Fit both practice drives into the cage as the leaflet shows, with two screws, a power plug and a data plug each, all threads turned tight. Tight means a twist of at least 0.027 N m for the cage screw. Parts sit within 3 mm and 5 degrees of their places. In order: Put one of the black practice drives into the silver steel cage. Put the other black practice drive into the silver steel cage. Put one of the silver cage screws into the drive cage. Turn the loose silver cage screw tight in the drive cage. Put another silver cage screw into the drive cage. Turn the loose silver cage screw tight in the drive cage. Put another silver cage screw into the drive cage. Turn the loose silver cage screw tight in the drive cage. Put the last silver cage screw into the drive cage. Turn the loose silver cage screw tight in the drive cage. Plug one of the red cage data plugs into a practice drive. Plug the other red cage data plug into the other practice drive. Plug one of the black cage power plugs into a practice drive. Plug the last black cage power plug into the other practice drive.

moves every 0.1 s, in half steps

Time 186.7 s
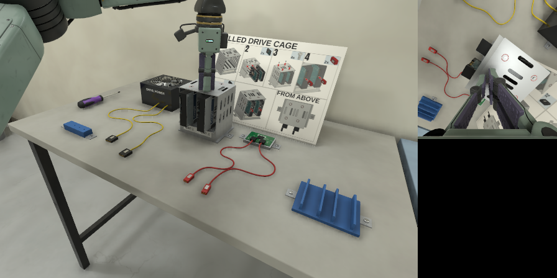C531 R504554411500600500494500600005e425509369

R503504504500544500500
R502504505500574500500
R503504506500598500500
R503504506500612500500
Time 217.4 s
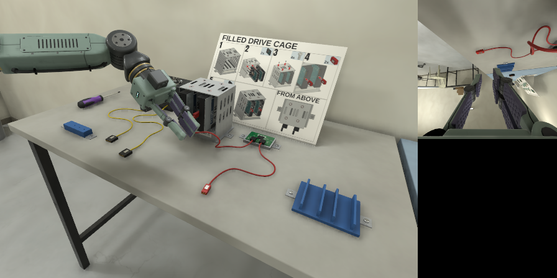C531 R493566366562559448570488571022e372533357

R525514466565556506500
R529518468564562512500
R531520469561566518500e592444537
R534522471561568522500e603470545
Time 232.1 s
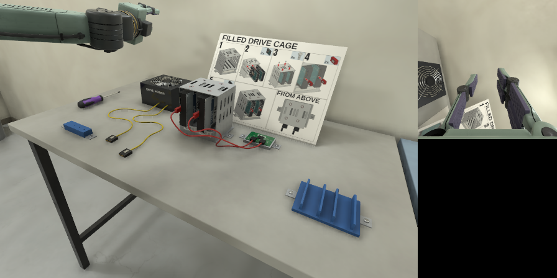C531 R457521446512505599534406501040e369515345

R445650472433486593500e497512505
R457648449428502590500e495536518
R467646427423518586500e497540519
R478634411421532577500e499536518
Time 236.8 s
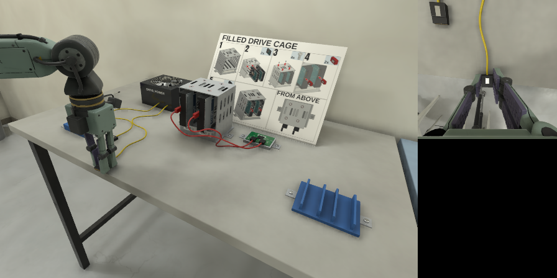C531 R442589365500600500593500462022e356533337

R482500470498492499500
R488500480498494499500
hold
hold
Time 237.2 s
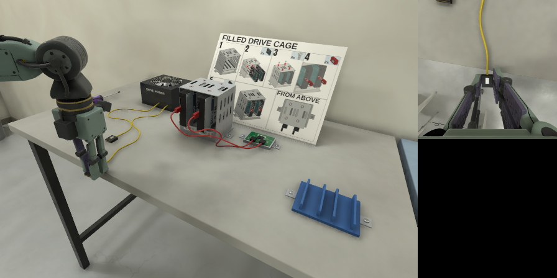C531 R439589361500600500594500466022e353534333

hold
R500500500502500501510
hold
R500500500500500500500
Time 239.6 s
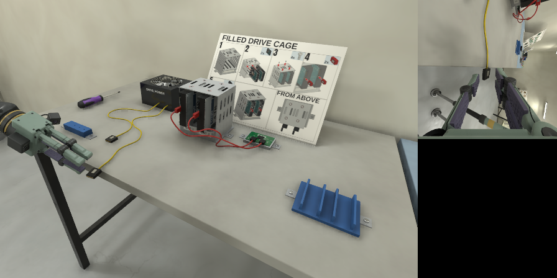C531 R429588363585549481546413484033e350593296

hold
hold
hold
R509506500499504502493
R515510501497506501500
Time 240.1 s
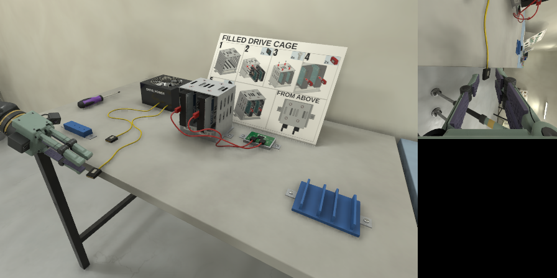C531 R430589363585549480547413484033e349593297

R522514501497508501500
R525516500499506502500
R523516496
R516510495e502502501
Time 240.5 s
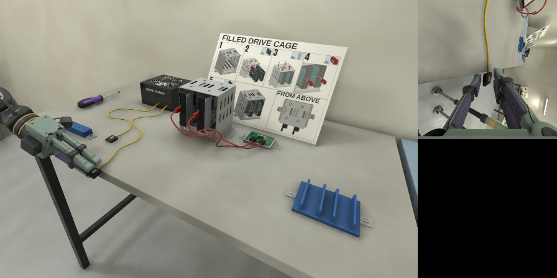C531 R434592363583550476547413483026e351594301

R509506496
hold
hold
hold
R500498500500500500481
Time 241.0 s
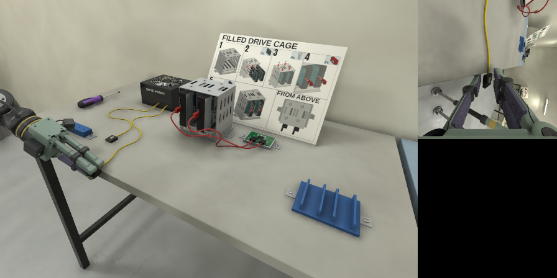C531 R436593363583550476547413483026e351594300

hold
hold
hold
hold
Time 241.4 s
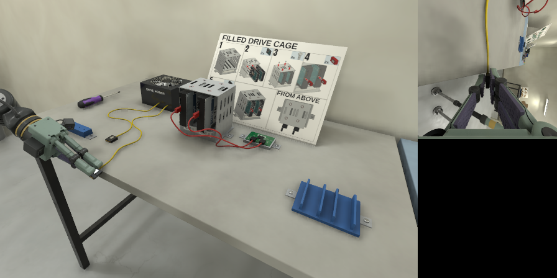C531 R436592363583550476547413483008e350594300

hold
R500498500
R500492500
R498482499
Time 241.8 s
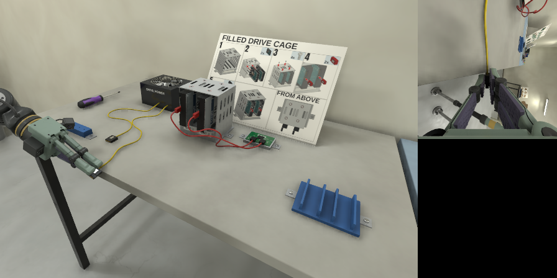C531 R436592363583550476547413483008e350594301

R497474496
R498472495
R499476497e493484505
R498484499e494486503
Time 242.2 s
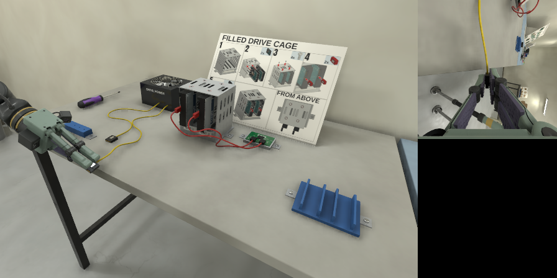C531 R435586362583550476547413483008e349591302

hold
R500498500
hold
hold
R503492504493494505500
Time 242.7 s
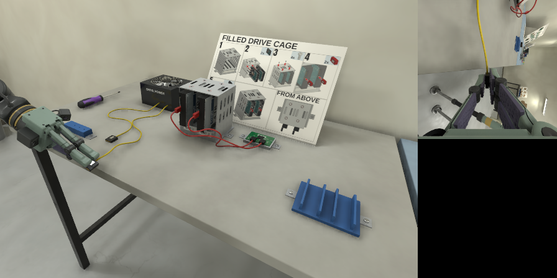C531 R435585362583550476547413483008e349590302

R508482507484486512500
R516466513472476521500e476428523
R522454519462464532500e470392534
R528442524451454539500e471358544
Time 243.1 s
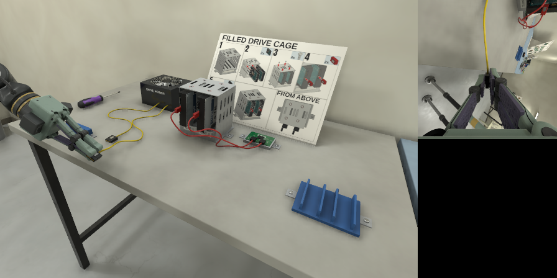C531 R438579365579558479560420507008e344577306

R533440527447450542500e486340554
R537442532446448544500
R541446534446448544500e525338566
R547450535445446543500e544344570
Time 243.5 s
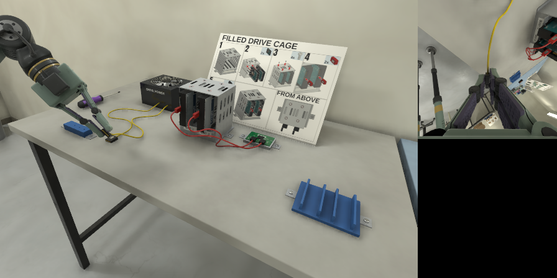C531 R445567371565573480569454556008e345543319

R549458536447446542500e553390577
R550466534454442538500e553448582
R546474532462438536500e548470570
R542482528471430536500e542474553
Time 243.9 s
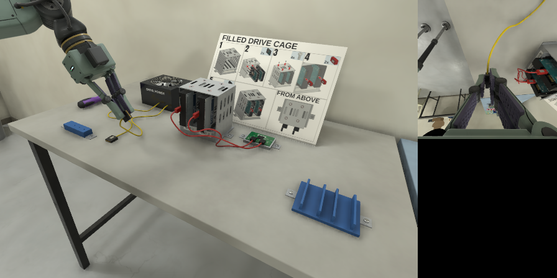C531 R455560378551583477546496589008e356527335

R540488527480424537500e538478546
R538494523485422535500e539472537
R536496522488422534500e544472540
R536498522490420535500e553480549
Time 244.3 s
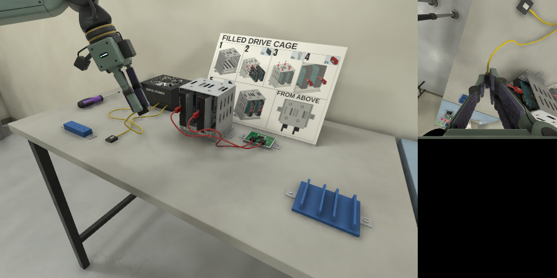C531 R463558383537593490492514599008e365521344

R536498522492418535500e564490562
R536498522491418536500e574494568
R537498520492422535500e583484561
R536500522492428532500e588468548
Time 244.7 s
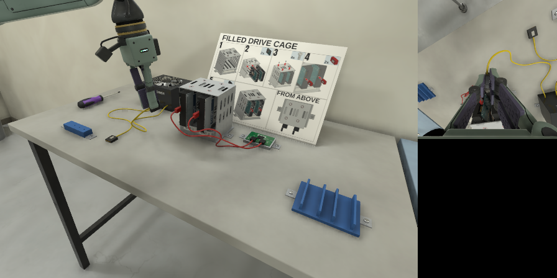C531 R471557388515599499437510577008e380518357

R534500525494438528500e583476541
R530506532496456520500e569492536
R529512539498472512500
R527514542
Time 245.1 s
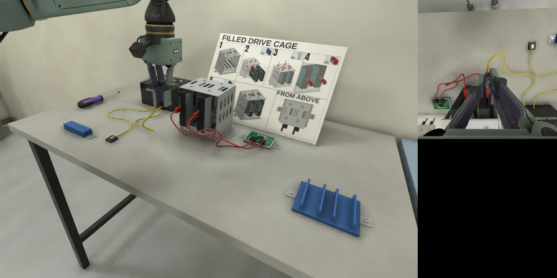C531 R477559394499600498414501551008e395515364

R525514541
R520512534
R513506523
R506500510
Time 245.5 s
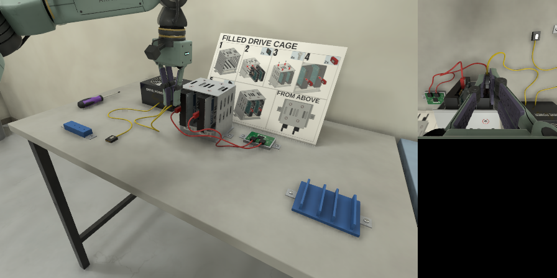C531 R482561401499600497413500550008e401517368

hold
hold
hold
hold
R500498504501498498500
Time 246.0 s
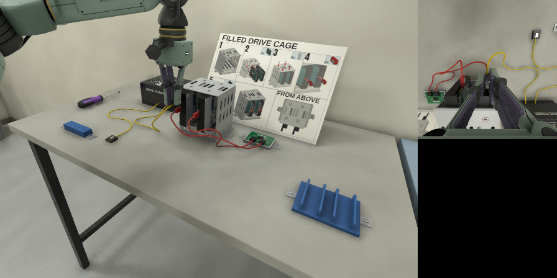C531 R482561401499600498413500550008e401517368

R502498508504498497500
R506498510
R506500510503500499500
R506500510501500498500
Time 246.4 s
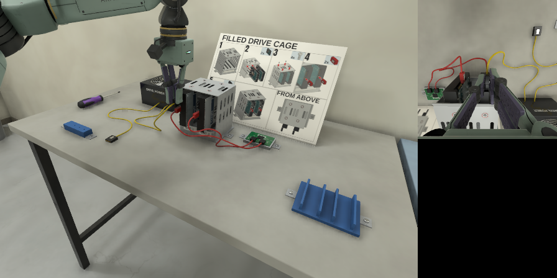C531 R483560404500600500413500549008e401517368

R506500510e506496501
R506500510
R505500507
hold
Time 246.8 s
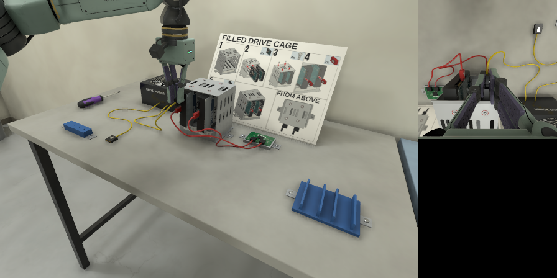C531 R484560405500600499413501549008e403517369

hold
hold
R499500502
R498500499
R496500495
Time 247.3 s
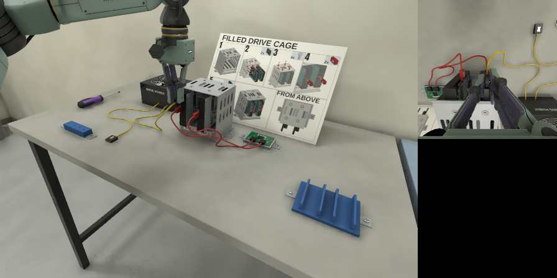C531 R484560405501600500413501549008e402517368

R495500493
hold
hold
hold
R498500495
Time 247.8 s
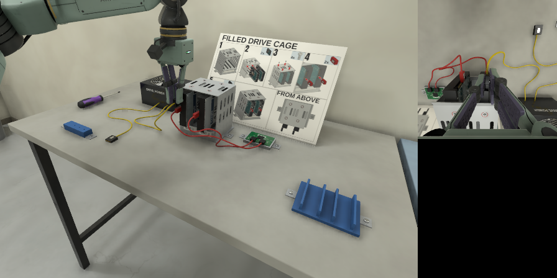C531 R483560404501600500413501549008e401517368

R496500491
R494500490
R493500492
hold
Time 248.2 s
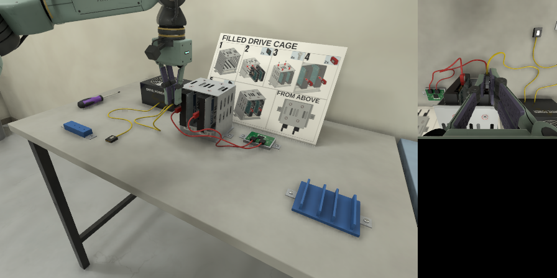C531 R482560402501600500413501549008e400517367

R499500497
hold
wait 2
R503502504499500502500
R503506506496500503500
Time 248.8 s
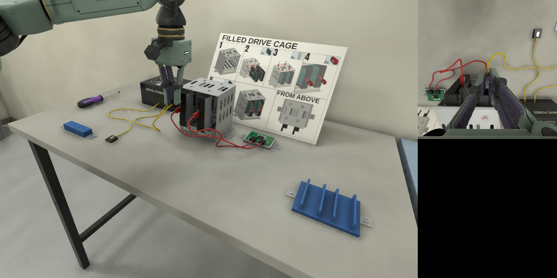C531 R482560402501600500413501549008e400517368

R506506510
R505504512
R508502511
R508500511
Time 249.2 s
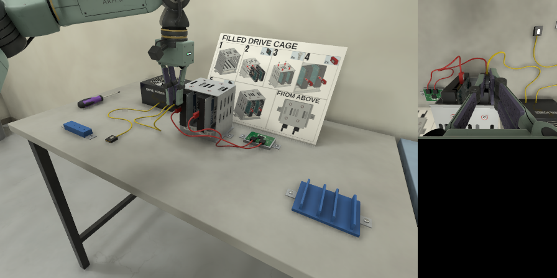C531 R483561404500600498413501549008e402518369

R508500511
R503500511
hold
R502502508
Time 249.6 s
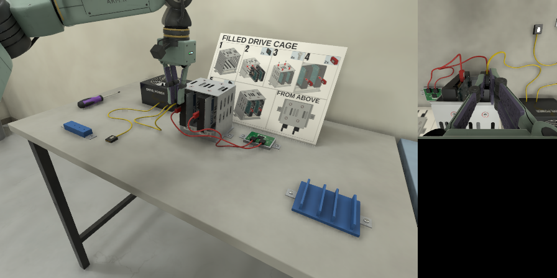C531 R484561405499600497413501549008e404518369

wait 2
R502502505
R500502500
R497500496e492492493
R495500493
